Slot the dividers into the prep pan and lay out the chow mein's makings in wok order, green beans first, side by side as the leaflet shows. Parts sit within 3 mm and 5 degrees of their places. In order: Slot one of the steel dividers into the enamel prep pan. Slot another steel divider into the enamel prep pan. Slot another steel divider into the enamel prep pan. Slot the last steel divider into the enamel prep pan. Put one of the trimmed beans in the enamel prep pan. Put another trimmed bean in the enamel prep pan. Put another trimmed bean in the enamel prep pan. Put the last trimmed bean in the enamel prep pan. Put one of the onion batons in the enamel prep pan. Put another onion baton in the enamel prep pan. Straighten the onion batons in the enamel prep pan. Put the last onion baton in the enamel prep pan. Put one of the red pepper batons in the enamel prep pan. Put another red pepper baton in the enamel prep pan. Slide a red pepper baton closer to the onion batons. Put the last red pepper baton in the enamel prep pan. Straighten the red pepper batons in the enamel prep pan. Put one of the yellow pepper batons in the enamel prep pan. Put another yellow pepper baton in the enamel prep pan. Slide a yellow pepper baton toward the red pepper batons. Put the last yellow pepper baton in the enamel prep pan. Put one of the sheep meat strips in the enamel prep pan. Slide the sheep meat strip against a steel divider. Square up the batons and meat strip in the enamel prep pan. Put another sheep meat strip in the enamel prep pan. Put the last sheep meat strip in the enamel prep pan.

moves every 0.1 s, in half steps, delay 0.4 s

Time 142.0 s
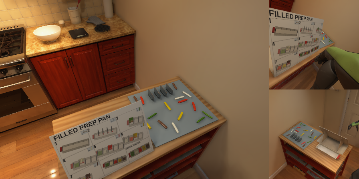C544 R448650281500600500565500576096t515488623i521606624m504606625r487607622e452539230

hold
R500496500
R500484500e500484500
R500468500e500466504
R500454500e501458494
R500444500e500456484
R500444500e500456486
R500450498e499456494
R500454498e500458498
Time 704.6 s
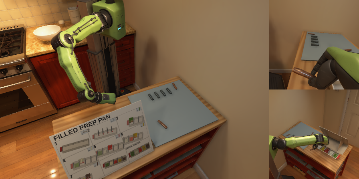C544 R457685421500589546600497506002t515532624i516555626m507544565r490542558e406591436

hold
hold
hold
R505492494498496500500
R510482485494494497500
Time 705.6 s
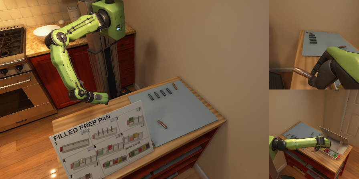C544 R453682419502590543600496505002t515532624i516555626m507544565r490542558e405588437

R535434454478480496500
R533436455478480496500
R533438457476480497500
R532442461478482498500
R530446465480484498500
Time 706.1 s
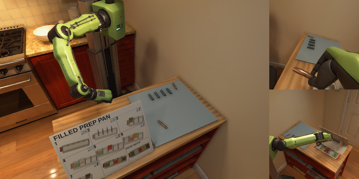C544 R461667406499596528597494525002t515532624i516555626m507544565r490542558e414579435

R525454473482486498500
R521464478486488500500
R514474483490492501500
R511484489492496499500
R507492495
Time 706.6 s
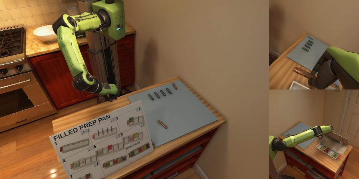C544 R469651395498600507591498542002t515532624i516555626m507544565r490542558e423570435

hold
hold
hold
R500502500
R500510502500498500500e502512500
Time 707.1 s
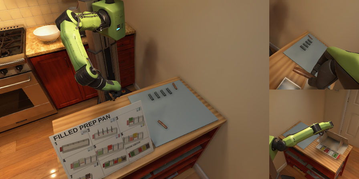C544 R472646391499600499589502546002t515532624i516555626m507544565r490542558e426568436

R500524502e502526500
R500536500e502538500
R500546498e500542500
R500556500e500546498
R500552500e500546498
R502544500e500544500
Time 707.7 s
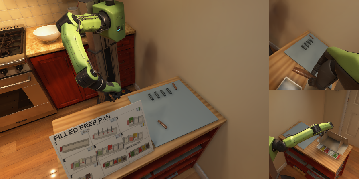C544 R472651391499600499588502547002t515532624i516555626m507544565r490542558e426573436

R502542500e500542500
R502546500e500544500
R500544500e500544500
R500544500e500544500
R500542498e500542500
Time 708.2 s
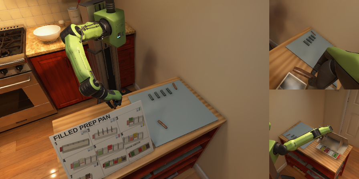C544 R472665391498600499588502547002t515532624i516555626m507544565r490542558e426586436

R502546500e500544500
R502544500e500544500
R500540500e500542500
R500532498e502540500
R500520500e502528500
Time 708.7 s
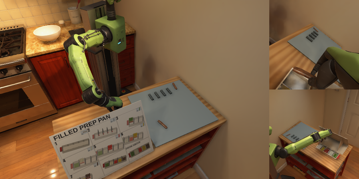C544 R472678391498600499588502547002t515532624i516555626m507544565r490542558e426598436

R502508500
hold
R500500502
hold
hold
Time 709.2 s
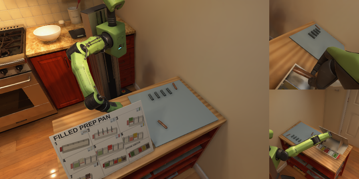C544 R472685391499600500588501547002t515532624i516555626m507544565r490542558e426607436

R500508498498504500500
R502514496496506500500
R502526496494508499500
R504536496492508497500
R502540498490506497500
R500538500490502499500
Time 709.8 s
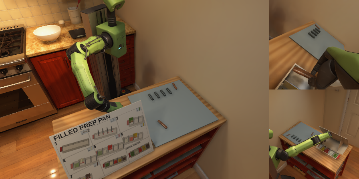C544 R472686391499600499589502545002t515532624i516555626m507544565r490542558e425607436

R500532500492500499500
R502520500494500499500
R502510500
hold
R500500500
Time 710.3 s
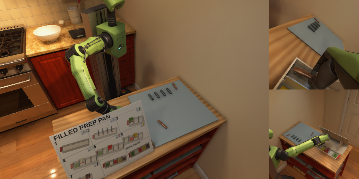C544 R473695390500600491591504541002t515532624i516555626m507544565r490542558e423610435

hold
Rt501505499i501494498
Rt500502500i500498500
Rt500499500i500501500
Rt500498500i500502500
Ri500502499
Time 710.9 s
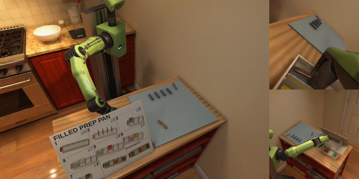C544 R473697390500599489591504541002t515532624i516555626m507544565r490542558e423610435

hold
hold
Rt500499500
Rt500498500
hold
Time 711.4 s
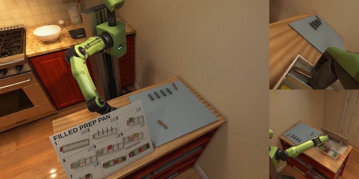C544 R473697390500599489591504541005t515531624i516558625m507544565r490542558e423610435

hold
R500488500502500498500t500493500i499506500m500500501r500500501
R500472498506500499500t500484499i499516500m500499505r500499504
R500454498508500499500t500482499r500499505
R502442500512500501500t500491500i500510500m499501504r500499505
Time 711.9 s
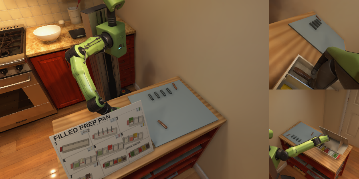C544 R473697390500599489591504541006t515530624i516558625m507544565r490542558e423610435

R510446503514510504500m499500505r500499504
R521458506514522504500t500505501r500499503
R527476509512528503500m500500502
R529494509510532501500t500504500m500500501r500500501
R529502509508534501500m500500501
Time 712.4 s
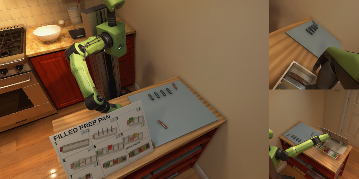C544 R474686390500600498592501538029t515515624i515574625m506544571r490541564e424606436

R529502509508532499500t500501500
R529500509508532499500
R529502509510532499500
R529502509510532497500
R529502509508532497500
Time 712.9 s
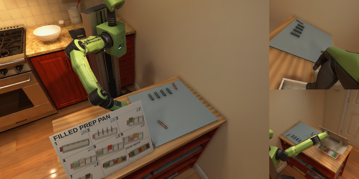C544 R482683393499600508599500510024t515520624i515574625m506543574r490540566e424603437

R529502511509532495500
R529502511511532495500
R527502511511532495500
R527502509509532495500
R527502509509532495500
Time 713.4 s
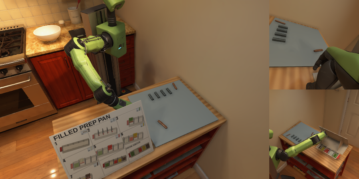C544 R490683396505598517598498479024t515520624i515574625m506543574r490540566e423601438

R527502511509532493500
R527502513509532493500
R527502513509532493500
R525502511509530493500
R521502510507526495500
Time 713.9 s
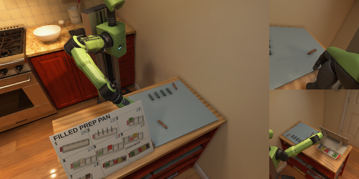C544 R498684399516596523587497450024t515520624i515574625m506543574r490540566e424599439

R519502508507522495500
R515502508505518494500
R509502507502514496500
R508500505502508496500
R504500502502504498500
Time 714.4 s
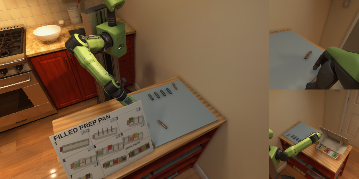C544 R505684402528593524570498429024t515520624i515574625m506543574r490540566e426597440

hold
hold
B500500495
B500500481
B500500463
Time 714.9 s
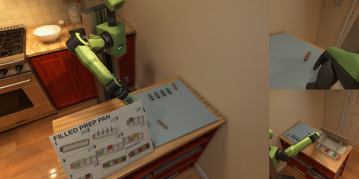C544 R507685403532592524564498424024t515520624i515574625m506543574r490540566e427596440

R496500498 B500500449
B500500443
B500500448
B500500460
B500500479
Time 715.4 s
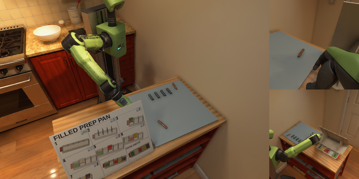C544 R491685398534592521557498418024t515520624i515574625m506543574r490540566e416596443

R504500500
R506500501
hold
hold
hold
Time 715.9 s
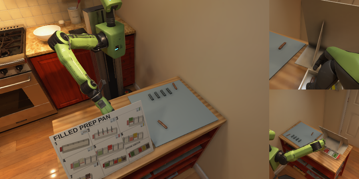C544 R470685394536592516546497411024t515520624i515574625m506543574r490540566e401597448

R504508500500502504500
R510520503497502508500
R513536506496502514500
R513548506494504515500
R512552503494504515500
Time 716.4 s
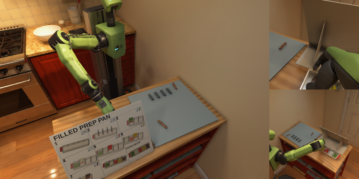C544 R472685394535592516546498411024t515520624i515574625m506543574r490540566e403596448

R508548503494500515500
R504536500495500511500
R500524500495500508500
R500512502
R500504502
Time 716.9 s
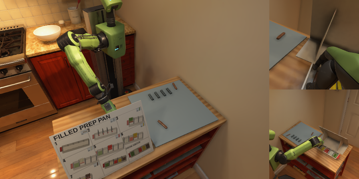C544 R474698395522597511544500410024t515520624i515574625m506543574r490540566e417596444

hold
hold
R496500498
R492500495502500498500
R489500493
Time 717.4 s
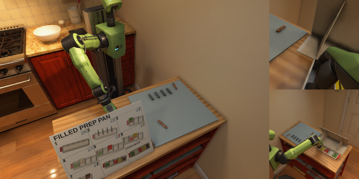C544 R474701395519598509544500410024t515520624i515574625m506543574r490540566e420597443

R489500493500502498500
R487500492500502498500r500500501
R481500490502502496500
R479500488
R479502488r501501501
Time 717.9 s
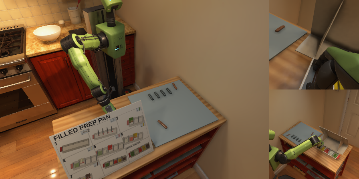C544 R473701394519598510544500410024t515520624i515574625m506543574r490540565e418598443

R481502490500504496500
R483502492
hold
R489500495
Rr501501500
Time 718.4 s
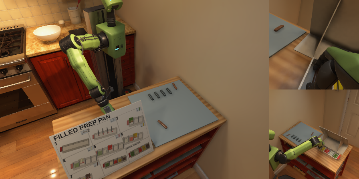C544 R471701393520598510545500411024t515520624i515574625m506543574r489540566e415599443

hold
R492498497
R496492500505504494500r501500500
R500482500505502492500
R498468500505502489500r501500500
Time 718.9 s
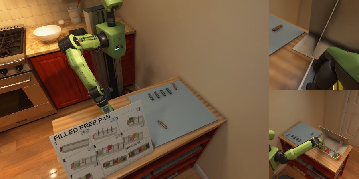C544 R470701393520598510545500410024t515520624i515574625m506543574r490541566e415599443

R496456500506502485500r501500500
R496454500506500485500
R498460500506500487500r499499500
R500474500505500492500
hold
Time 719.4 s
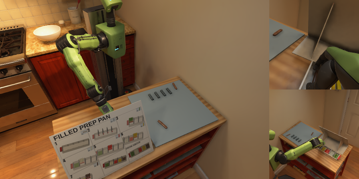C544 R470695393527595513544500410024t515520624i515574625m506543574r491541566e409598445

hold
R498500500500500500500
hold
hold
R502496500
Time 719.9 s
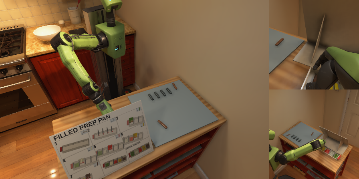C544 R470689393533593516544500410024t515520624i515574625m506543574r490540566e405597446

R502488500e500488500
R500478500e500478500
R500472502e498470500
R500466502e498466500
R500458502e498460502
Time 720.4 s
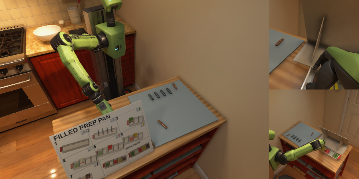C544 R470688393533593516544500410024t515520624i515574625m506543574r490540566e405596446

R500450500e496456502
R500446502e496454502
R500446502e496456502
R498454502e498458502
R498454500e498458500
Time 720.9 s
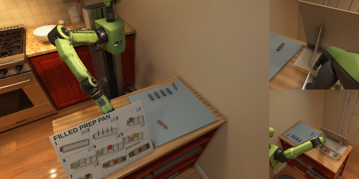C544 R470677393533593516544500410024t515520624i515574625m506543574r490540566e405586446

R498454500e500456500
R500454502e500456500
R500456502e500456500
R500452502e498456502
R500454502e498458500
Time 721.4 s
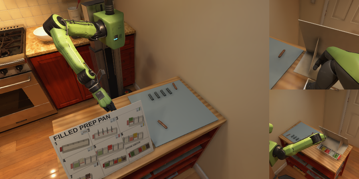C544 R470664392534593516545499411024t515520624i515574625m506543574r490540566e404573447

R498456502e498458500
R498456502e500458500
R500454502e500456500
R500452502e500456500
R500450502e498456502
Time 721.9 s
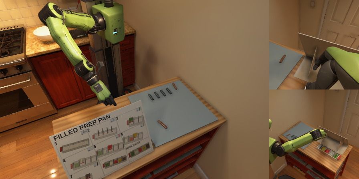C544 R470652393534593516545500411024t515520624i515574625m506543574r490540566e404561447

R498452500e498456502
R498454500e500456500
R500454502e500456500
R500454502e500456500
R500454502e500456500
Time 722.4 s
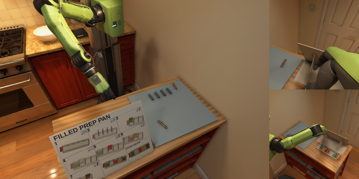C544 R470639393534593516545499411024t515520624i515574625m506543574r490540566e404548447

R500454502e500456500
R500454502e498456500
R498454502e498456500
R498456502e498458500
R500462502e502458498
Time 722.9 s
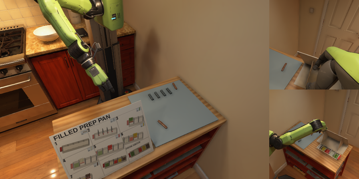C544 R470627393534593516545500411024t515520624i515574625m506543574r490540566e404536447

R500470502e504464498
R500480500e502476498
R500490500e500490500
hold
hold
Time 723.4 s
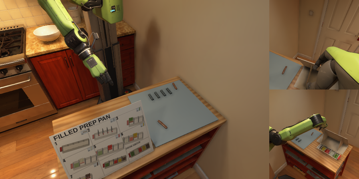C544 R470616393533593516544500410024t515520624i515574625m506543574r490540566e405524446

R502498500
hold
hold
R488504499498502496500
R474512497497506492500
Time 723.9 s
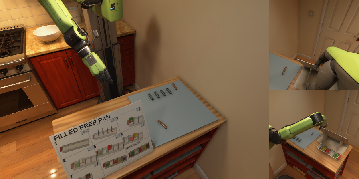C544 R470615393533593516544500410024t515520624i515574625m506543574r490540566e405523446

R458520497497508488500
R446528498496510483500
R438534499496516477500
R438536499497518473500
R447542502492520479500
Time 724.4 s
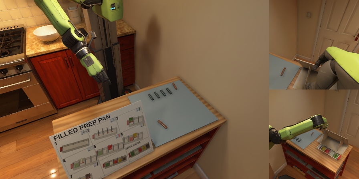C544 R465617392539591513541496409024t515520624i515574625m506543574r490540566e396528447

R459546505485522490500
R471538507481522506500
R477528506480520518500
R477522507481520524500
R473520511483520526500
